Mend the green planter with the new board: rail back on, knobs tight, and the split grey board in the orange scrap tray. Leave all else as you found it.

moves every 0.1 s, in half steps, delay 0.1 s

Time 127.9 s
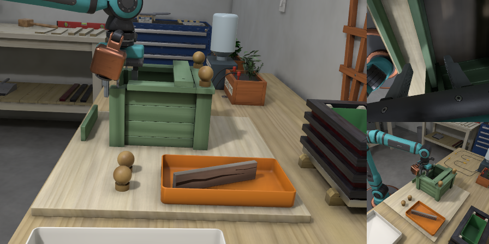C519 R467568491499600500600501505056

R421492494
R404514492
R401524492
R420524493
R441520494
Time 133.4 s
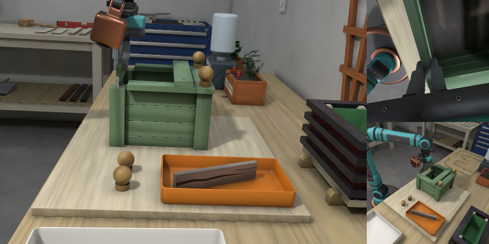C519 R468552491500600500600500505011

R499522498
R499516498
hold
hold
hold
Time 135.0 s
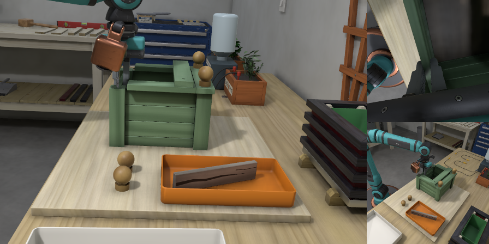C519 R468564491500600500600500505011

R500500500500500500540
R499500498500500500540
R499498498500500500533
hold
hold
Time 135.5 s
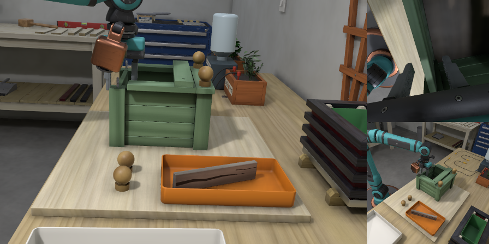C519 R468565491500600500600500505051

hold
R497496500
R497482500
R497460500
R500424500
R504396499
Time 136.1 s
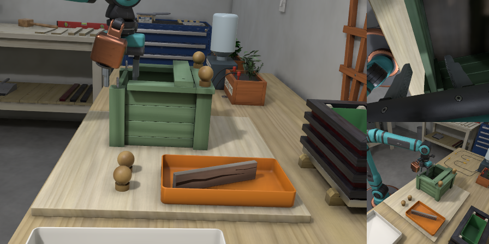C519 R468561491500600500600500505058

R519382498
R540388497
R572412496
R601438494
R624460495
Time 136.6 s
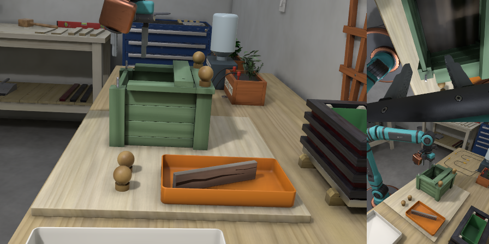C519 R475542491500600500600500505058

R635476494
R632484493
R622488493
R596490495
R569492496
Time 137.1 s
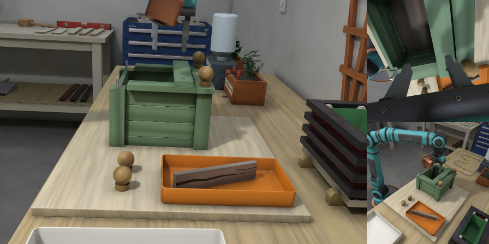C519 R501537490499600500600501505058

R539494496
hold
hold
hold
hold
R499510498
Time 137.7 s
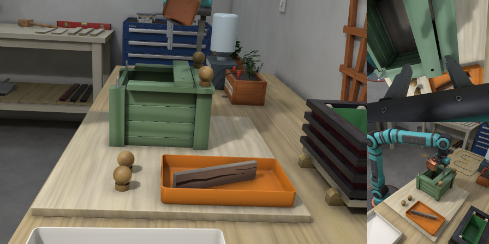C519 R506537489500600500600500505058

R499524498
R497550500
R497568500
R497576500
R499570498
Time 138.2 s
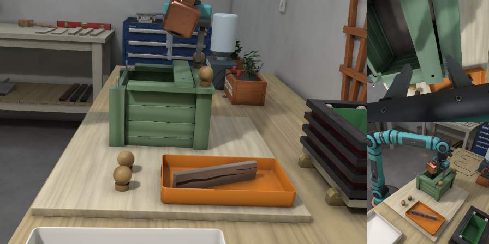C519 R506546489500600500600500505058

R499556498
R499540498
hold
R497510500
hold
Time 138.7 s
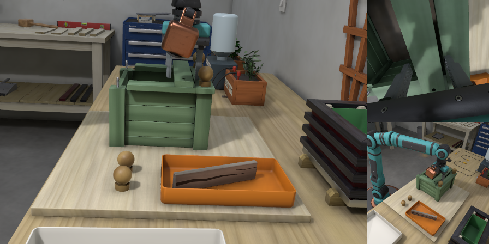C519 R507554489500600500600500505058

hold
hold
R499498498500500500460
R499498498500500500460
R499498498500500500460
R499498498500500500490
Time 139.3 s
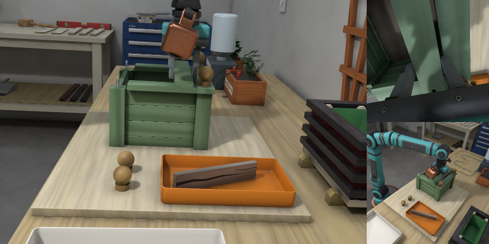C519 R506555489500600500600500505043

R499498498500500500490
R499498498500500500490
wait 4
R497478500
R492460499
R476450498
R451450494502500499500
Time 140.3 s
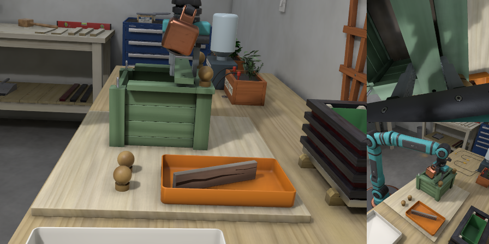C519 R506551489500600500600500505043

R414466492
R380480490
R356490491
R347496490
R360500490
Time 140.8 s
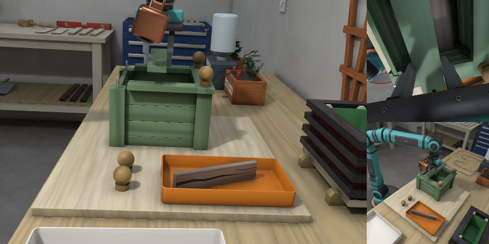C519 R485547489501600500600499505043

R380504490
R415512494
R446520495
R473518498
hold
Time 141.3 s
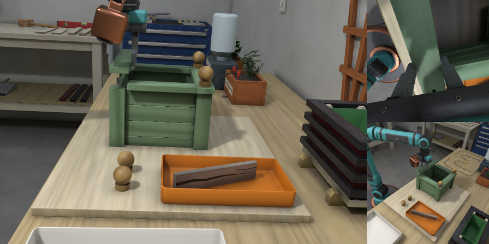C519 R469549488500600500600500505043

hold
hold
hold
R499504498
R499512498
R499520498
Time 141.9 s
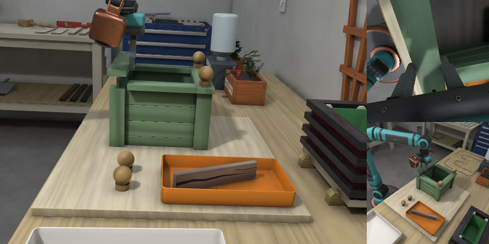C519 R468551488500600500600500505043

R497520500
R497514500
R497508500
hold
hold
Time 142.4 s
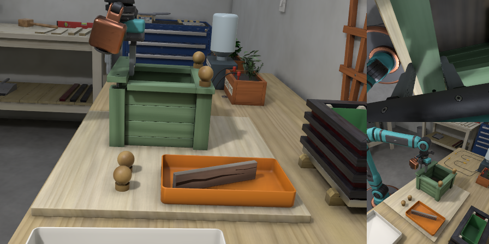C519 R468554488500600500600500505043

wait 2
R499506498
R499516498
R499522498
R497522500
R497516500
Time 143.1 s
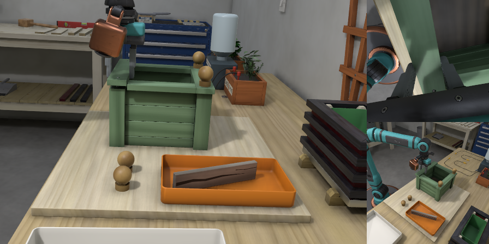C519 R468557488500600500600500505043

R497508500
hold
hold
R499500498499500498513
hold
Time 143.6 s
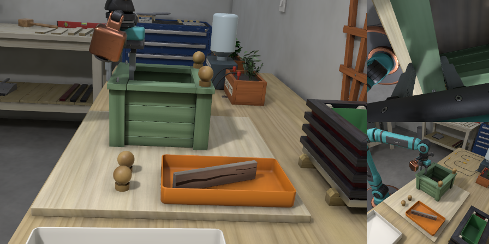C519 R468558488500600500600500505043

hold
hold
R497488500
R498470501
R499442498
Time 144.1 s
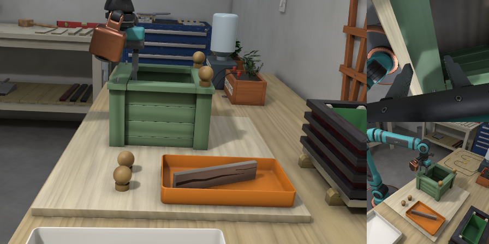C519 R468557488501600500600499505056

R498414494501498502500
R502404479501494502500
R506416455500488500500
R512440423500482500500
R517468392500474500500
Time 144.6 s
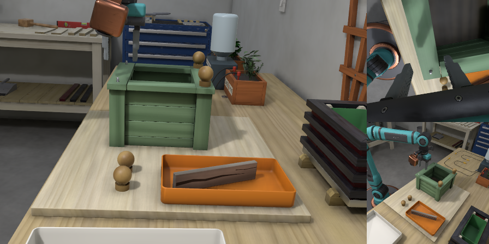C519 R469543484500600500600500508056

R523486370500468500500
R523498358500466500500
R527502352499464498500
R526504351499464498500
R526506351499464498500
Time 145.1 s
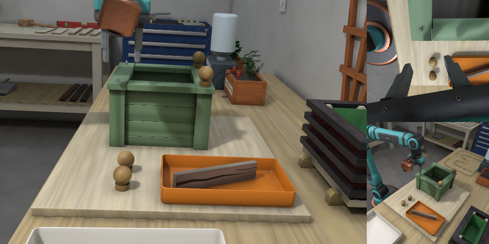C519 R473541459500600501596500529056

R526512351497464500500
R525526354497464500500
R524548362497466500500
R520576380497472500500
R515602406497478500500
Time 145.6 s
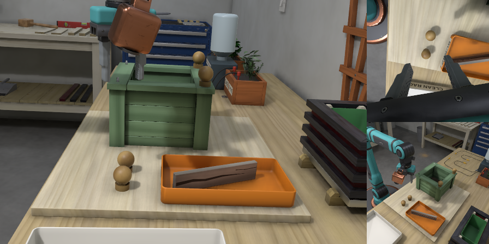C519 R478546432500600501586500550056

R511618434499484498500
R506626461
R501612482
R498586491
R498554497
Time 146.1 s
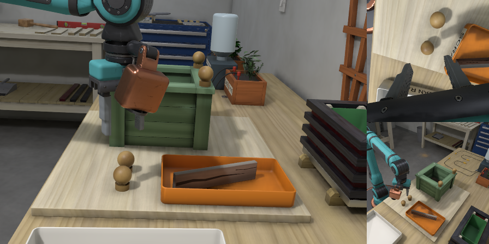C519 R480567421500600500582500558056

R497528500
hold
R498504501
hold
hold
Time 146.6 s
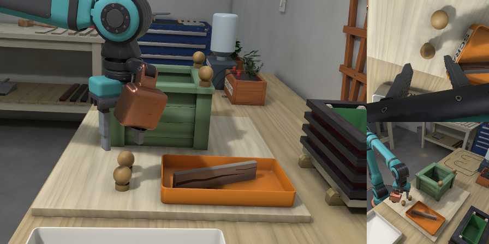C519 R480573421501600500582499558056

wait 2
R497510500500500500494
R497528500
R497556500
R498580501
R498588501
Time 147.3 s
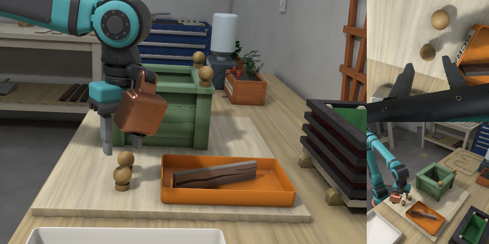C519 R480576421500600500582500558050

R498582501
R497562500
R497544500
R497526500
hold
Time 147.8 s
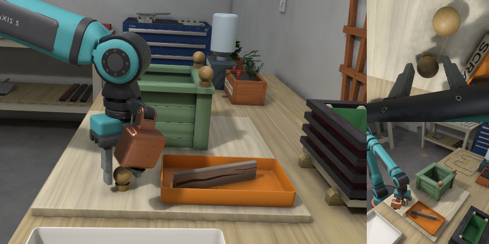C519 R480591421500600500582500558050

hold
hold
R500498500
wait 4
R498496501
hold
hold
R498498501500500500460
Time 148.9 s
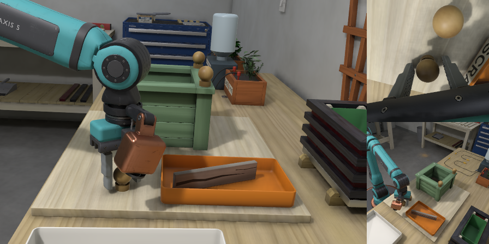C519 R480593421500600500582500558050

R498498501500500500460
R500498500500500500460
R500498500500500500490
R500498500500500500490
R498498501500500500490
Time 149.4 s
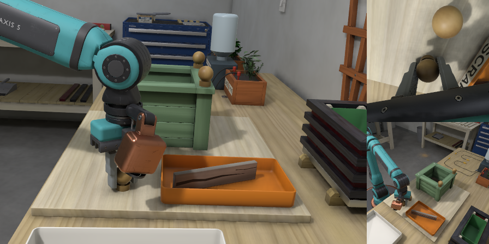C519 R480593421500600500582500558034

hold
hold
R497498500
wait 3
R498480501500494500500
R498456501500486500500
R498418501500474500500
R497386500500462500500
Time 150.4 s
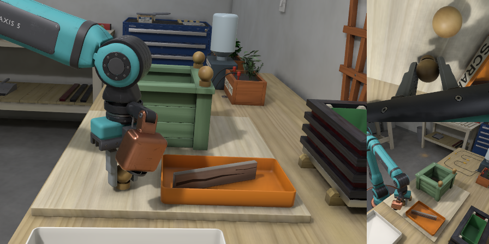C519 R480591421500600500580500560033

R497364500500454500500
R497352500500450500500
R497348502500448500500
R498346507500446500500
R495352524500442500500
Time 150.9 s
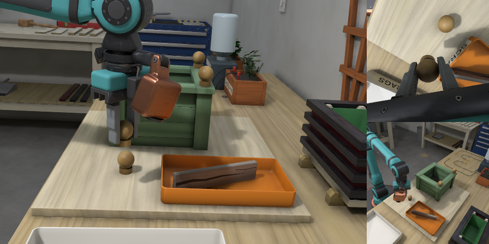C519 R480567421500600500560500580033

R492362546500436500500
R486386578500432500500
R482414606500430500500
R479446628501430502500
R477470642501434502500
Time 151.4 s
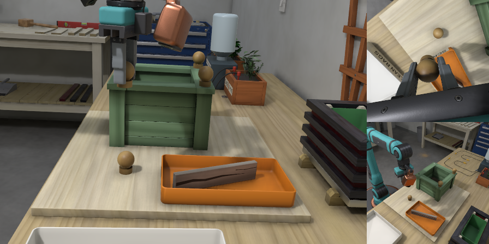C519 R479541433500600499518501598033

R477486650501436502500
R475494654501438502500
R475498654503440500500
R475498654503440500500
R475500654503440500500
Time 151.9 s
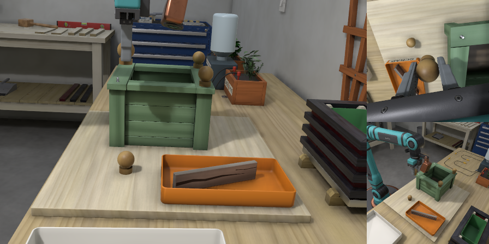C519 R475538461500600499476501597033

R475498654502440499500
R475500654502440499500
R477500652503440500500
R477500652501438502500
R477500652501438502500
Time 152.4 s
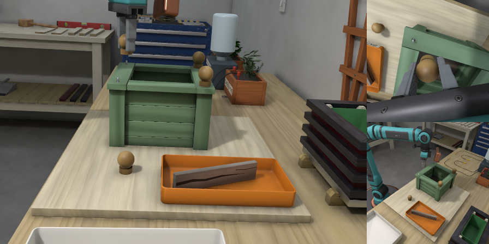C519 R471538490500600499439501580033

R475500654501440502500
R476500651503440500500
R477502640503446500500
R481508622503452500500
R486516588501466502500
